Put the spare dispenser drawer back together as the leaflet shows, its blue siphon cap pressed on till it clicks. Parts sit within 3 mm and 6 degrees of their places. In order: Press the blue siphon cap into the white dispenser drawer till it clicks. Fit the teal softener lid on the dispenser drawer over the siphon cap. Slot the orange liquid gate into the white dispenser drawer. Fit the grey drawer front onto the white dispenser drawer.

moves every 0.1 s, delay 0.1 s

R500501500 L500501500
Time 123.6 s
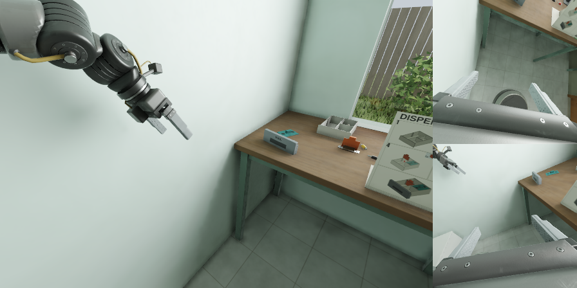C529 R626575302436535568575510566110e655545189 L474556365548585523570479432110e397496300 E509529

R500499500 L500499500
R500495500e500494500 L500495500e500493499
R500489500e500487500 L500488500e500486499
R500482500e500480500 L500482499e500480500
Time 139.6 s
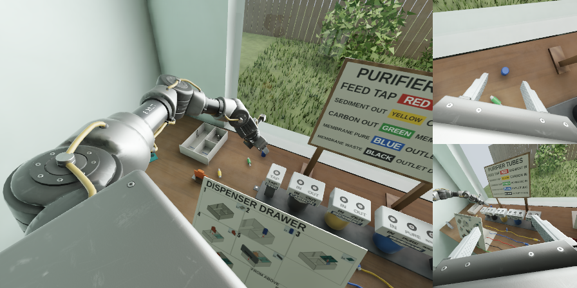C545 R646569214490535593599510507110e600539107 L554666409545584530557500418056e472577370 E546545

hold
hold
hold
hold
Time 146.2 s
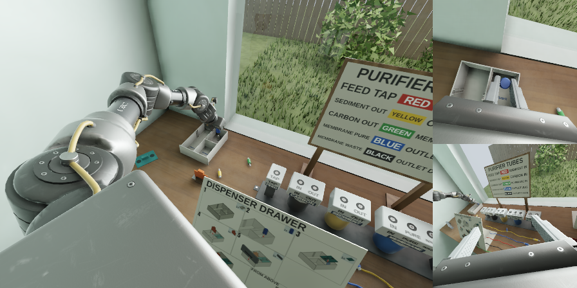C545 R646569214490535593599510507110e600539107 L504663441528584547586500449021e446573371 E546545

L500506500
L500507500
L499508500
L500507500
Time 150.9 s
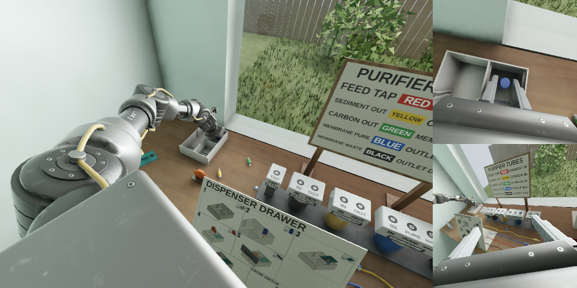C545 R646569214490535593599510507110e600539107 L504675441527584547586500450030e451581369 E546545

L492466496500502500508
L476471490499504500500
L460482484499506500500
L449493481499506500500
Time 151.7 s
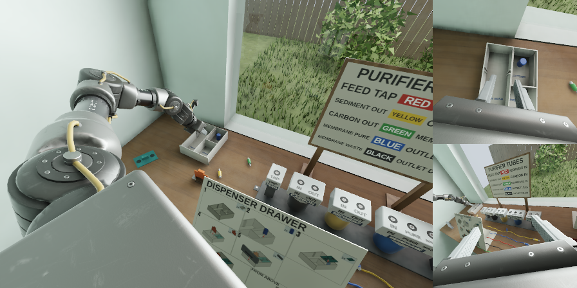C545 R646569214490535593599510507110e600539107 L478661430533584543579500439038e417566363 E546545

L449502479500506500500
L449503480499506500500
L448504480499506500500
L448505480499506500500
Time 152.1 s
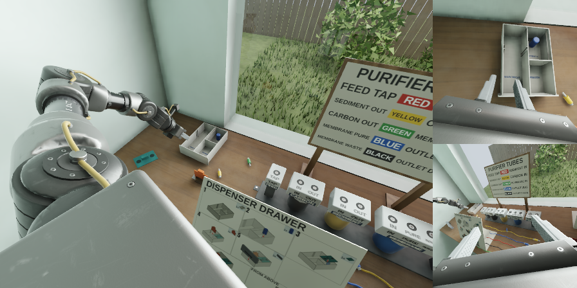C545 R646569214490535593599510507110e600539107 L460661423535585540575500434038e406562357 E546545

L448506479500507500500
L450506480500507500500
L448507480500506501500
L449508480499506501500
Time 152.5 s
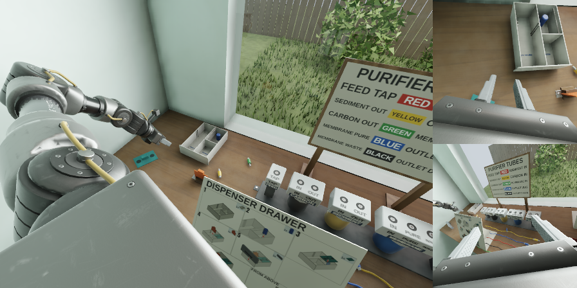C545 R646569214490535593599510507110e600539107 L437663414539585536568500426038e395556348 E546545

L449510480499506500500
L451512482500507500500
L456514483500507500500
L468515488499506501500
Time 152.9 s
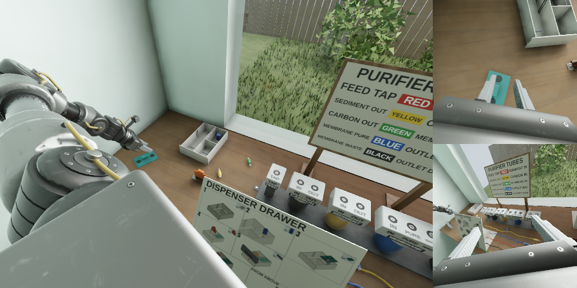C545 R646569214490535593599510507110e600539107 L417666406541585532561500421038e393556346 E546545

L481515493499504501500
L492510498500502500500
hold
hold
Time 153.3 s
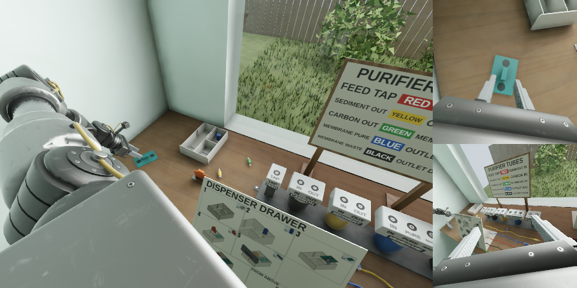C545 R646569214490535593599510507110e600539107 L410671403543586529557500418038e394559348 E546545

hold
L503507502
L506514505
L510520507
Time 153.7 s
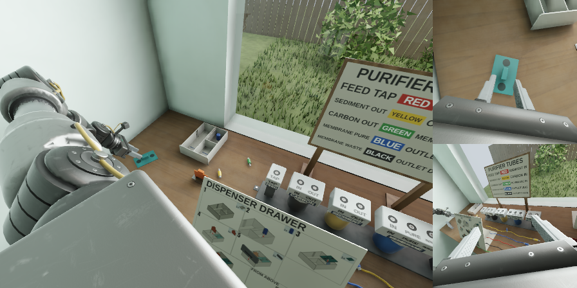C545 R646569214490535593599510507110e600539107 L410671404543586529557500418038e395559348 E546545

L510522508
L509519506
L506514504
L503508502
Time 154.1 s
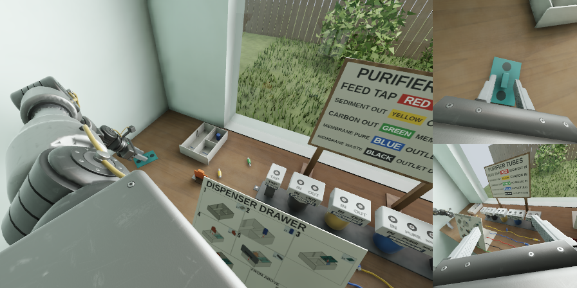C545 R646569214490535593599510507110e600539106 L414679406543586529557500418038e399567351 E546545

hold
hold
L500501500500500500462
hold
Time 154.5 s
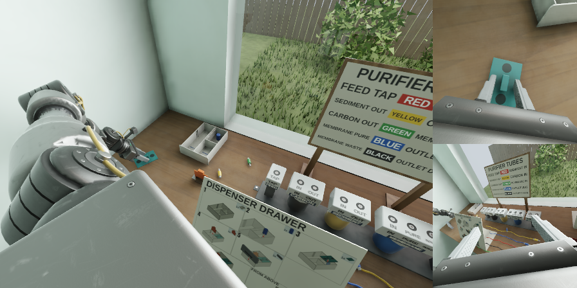C545 R646569214490535593599510507110e600539107 L415681407542586529557500418038e401569352 E546545

hold
hold
hold
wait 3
L500493500
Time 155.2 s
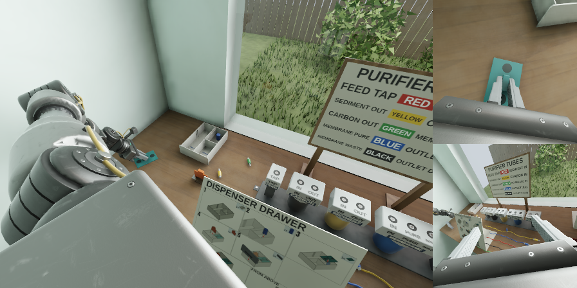C545 R646569214490535593599510507110e600539107 L415681407542586529557500418013e401569352 E546545

L502484501500499500500
L509473505500498500500
L520467507500496500500
L531468510500495500500
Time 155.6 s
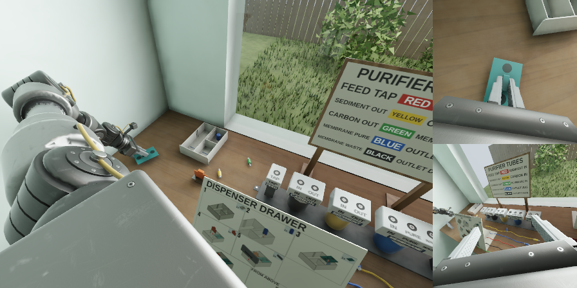C545 R646569214490535593599510507110e600539107 L417673408542586530559500419013e398563350 E546545

L541472513500494500500
L547479516500494500500
L549484517500494500500
L550488517499493500500
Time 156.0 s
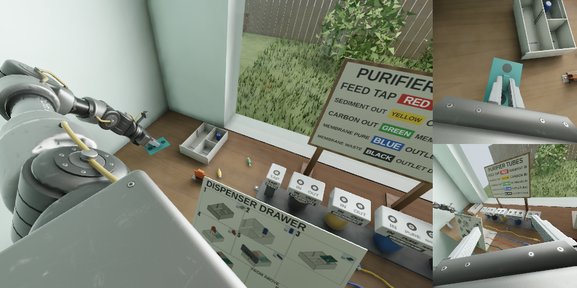C545 R646569214490535593599510507110e600539107 L436662414539586534566500425013e395556349 E546545

L551490517500493500500
L550492517500493500500
L552494518500493500500
L552497518500493500500
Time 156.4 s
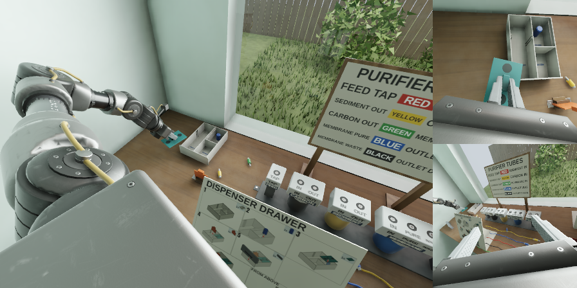C545 R646569214490535593599510507110e600539107 L454658420536586537572500431013e400559353 E546545

L551499517500493500500e532509521
L551500517500493500500
L552500518500493500500
L552504517500493500500
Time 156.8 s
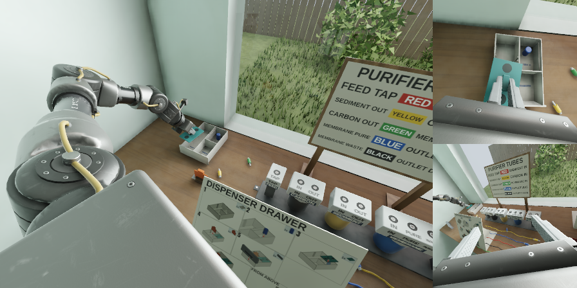C545 R646568214490535593599510507110e600539107 L477657428532586541579499439013e417564363 E546545

L550506517501493500500
L548510516501493500500
L543513514500493501500
L531516510500495500500
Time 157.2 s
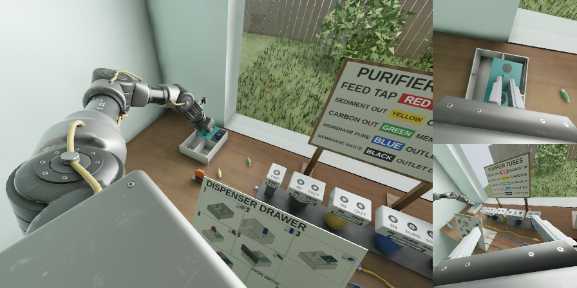C545 R646568214490535593599510507110e600539107 L496660435528586544585500447013e435570369 E546545

L519515506500496500500
L507511503
hold
hold
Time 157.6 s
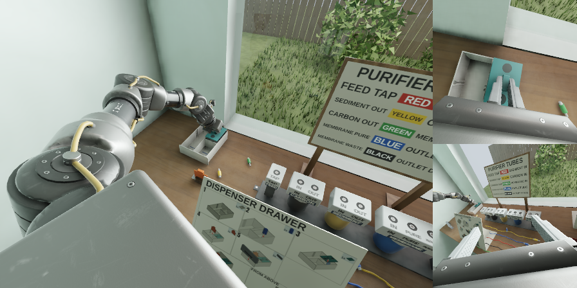C545 R646568214490535593599510507110e600539107 L501664437526586544587500450013e442573370 E546545

hold
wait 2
L500503500
L500504500
L500506499
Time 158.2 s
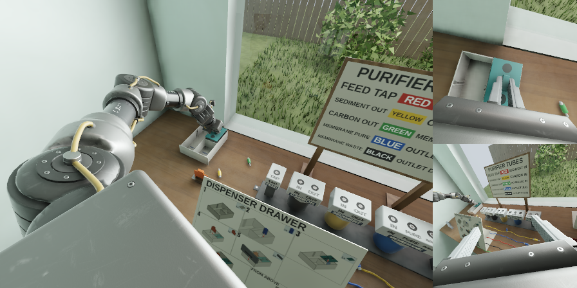C545 R646568214490535593599510507110e600539107 L501664437526586544587500450013e442573370 E546545

L500507500
L500507500
L500507500
L500507500
